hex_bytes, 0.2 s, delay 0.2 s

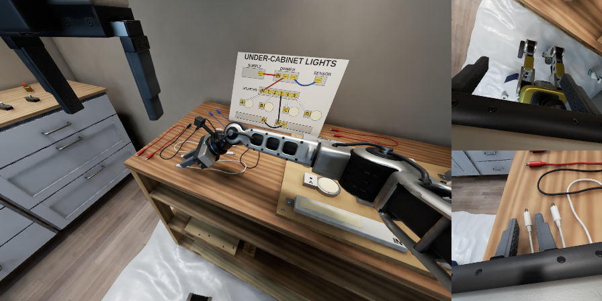R -136 363 365, -81 58 9, 11 0 99, 26. L -149 85 186, 0 100 0, 99 0 -15, 110. Base. Head 8 41. Camera 399, 0 66 75, 100 0 0

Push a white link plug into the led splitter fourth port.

7C47FB845800800800C47800800800800800800000800800800800800
